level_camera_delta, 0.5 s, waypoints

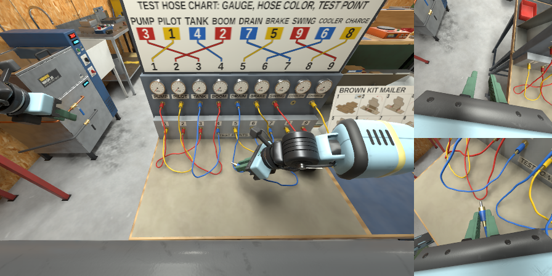R 119 446 282, -48 82 31, 55 1 84, 13. L -439 291 362, -1 82 57, 100 1 0, 27. Base. Head 0 47. Camera 551, 0 73 68, 100 0 0

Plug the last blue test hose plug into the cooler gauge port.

R588334519500537500487 L500501500500500500500 E500500
